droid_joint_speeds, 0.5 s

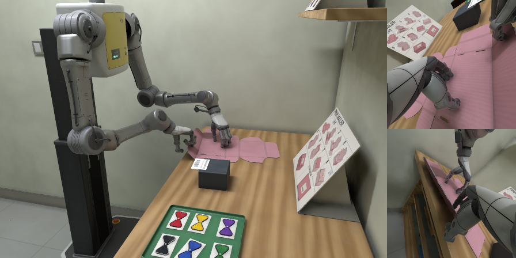R joints 4 17 -68 102 -23 -49 40, 398 61 832, 22 7 -97, 74 64 21, 26, tips 15 21 122, 17 80 123, 7 47 81, -11 43 71. L joints 5 13 -13 98 36 -69 -37, 534 203 818, 1 0 -100, -64 77 0, 62, tips 13 -13 133, 24 -93 135, 6 -90 135, -11 -94 131. Torso joints 901. Base. Camera 667 -1251 1430, -17 92 -35, 98 18 -1

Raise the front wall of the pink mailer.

[0.00, -0.01, 0.00, -0.02, 0.00, 0.01, 0.00, 0.75, 0.000, 0.000, 0.000, 0.000, 0.000, 0.000, 0.000, 0.000, 0.000, 0.000, 0.000, 0.000, 0.00, 0.00, 0.00, 0.00, 0.00, 0.00, 0.00, 0.35, 0.000, 0.000, 0.000, 0.000, 0.000, 0.000, 0.000, 0.000, 0.000, 0.000, 0.000, 0.000, 0.000, 0.000, 0.000, 0.000]
